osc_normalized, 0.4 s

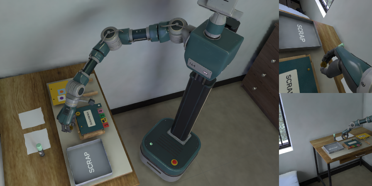R 643 -346 826, -1 0 -100, 96 29 -1, 19, tips 15 29 124, 24 63 125, 7 63 126, -10 43 56, -22 41 51. Base. Camera 1039 298 2010, -54 -35 -77, -64 76 10

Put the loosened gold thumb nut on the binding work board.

[0.055, -0.038, -0.206, 0.000, 0.000, 0.000, 0.92, 0.000, 0.000, 0.000, 0.000, 0.000, 0.000, 0.000, 0.000, 0.000, 0.000, 0.000, 0.000, 0.000, 0.000, 0.000, 0.000, 0.000, 0.000]
